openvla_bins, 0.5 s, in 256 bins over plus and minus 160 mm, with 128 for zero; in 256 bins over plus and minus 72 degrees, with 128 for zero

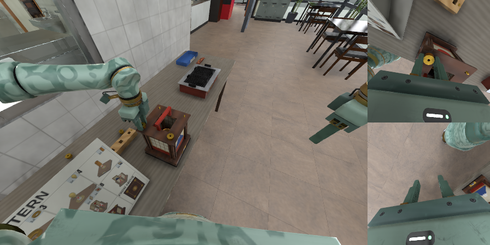R 390 35 345, 1 64 77, -90 34 -27, 46. L -169 7 496, 0 65 76, 21 -74 63, 26. Base. Camera 1418, 0 -64 -77

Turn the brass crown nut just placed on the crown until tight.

128 128 128 128 128 128 106 127 128 129 128 194 206 41 128 128 128
